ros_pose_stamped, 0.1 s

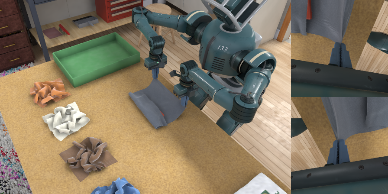R 335 -162 78, 0 -1 -100, 100 0 0, 2. L 326 86 83, -1 1 -100, -100 0 1, 2. Base. Camera 960 788 999, -37 -62 -69, -86 51 1
right_pose: {position: {x: 0.3350, y: -0.1621, z: 0.0783}, orientation: {x: 0.706, y: 0.708, z: -0.004, w: 0.001}}
right_gripper: {position: 0.0025}
left_pose: {position: {x: 0.3264, y: 0.0861, z: 0.0829}, orientation: {x: 0.708, y: -0.706, z: -0.005, w: 0.001}}
left_gripper: {position: 0.0024}
base: {forward: 0.0000, left: 0.0000, turn_left: 0.000}

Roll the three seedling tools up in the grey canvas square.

right_pose: {position: {x: 0.3520, y: -0.1621, z: 0.0953}, orientation: {x: 0.706, y: 0.708, z: -0.004, w: 0.001}}
right_gripper: {position: 0.0036}
left_pose: {position: {x: 0.3454, y: 0.0861, z: 0.1019}, orientation: {x: 0.708, y: -0.706, z: -0.006, w: 0.001}}
left_gripper: {position: 0.0037}
base: {forward: -0.0001, left: 0.0001, turn_left: 0.000}
